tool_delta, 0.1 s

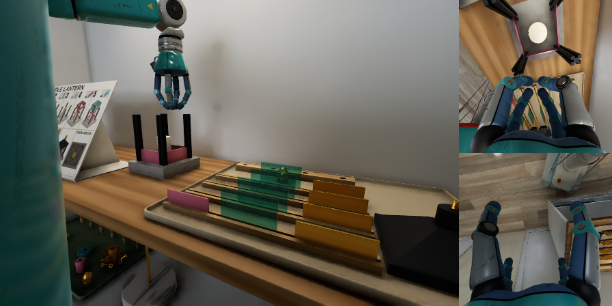R 369 -66 -113, 0 100 0, -15 0 99, 126, tips 0 -73 123, 72 0 123, 0 72 123, -72 0 123. L -148 -9 558, 0 100 0, -2 0 100, 16, tips 0 15 123, 14 0 123, 0 -15 123, -14 0 123. Base. Head 51 12. Camera 984, 0 21 98, 100 0 0

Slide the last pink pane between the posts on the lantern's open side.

R500500500 L486456510500500527502t500501500i502500500m500500500r499500500 B500500500
